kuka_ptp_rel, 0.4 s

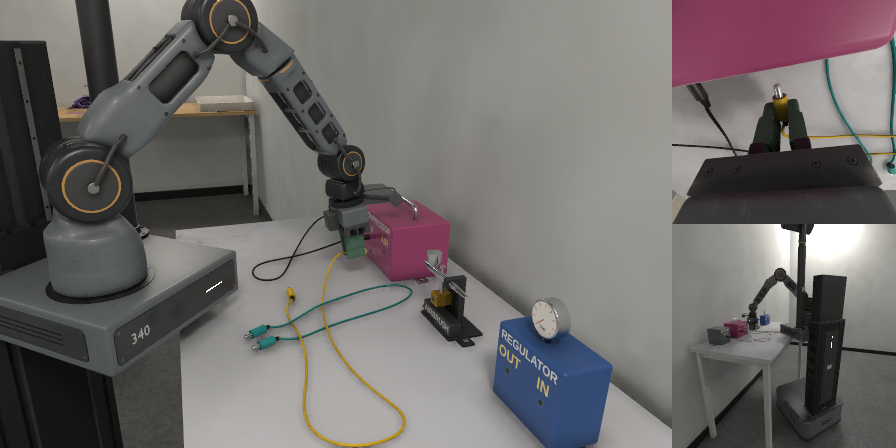R joints -58 39 105 -6 29 21, 324 400 63, 11 9 -99, 66 -75 1, 13. Torso joints 514. Base. Camera 710 -530 469, -39 86 -33, 91 42 0

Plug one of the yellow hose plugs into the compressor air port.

PTP_REL {A1 0.29, A2 0.64, A3 -1.05, A4 0.15, A5 0.41, A6 -0.44}
GRIP(0.0)
